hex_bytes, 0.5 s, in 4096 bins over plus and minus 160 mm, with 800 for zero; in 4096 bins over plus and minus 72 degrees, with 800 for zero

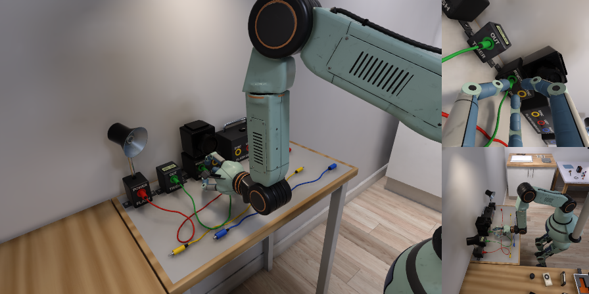R -60 422 683, -59 19 79, 64 -50 59, 26, tips 0 -19 143, 17 10 143, -21 12 147. Base. Camera 494, -3 46 89, 100 6 0

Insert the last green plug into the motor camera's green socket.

6977B684C7FC80A808E4680083A8057AF7D18078457D880B800800800
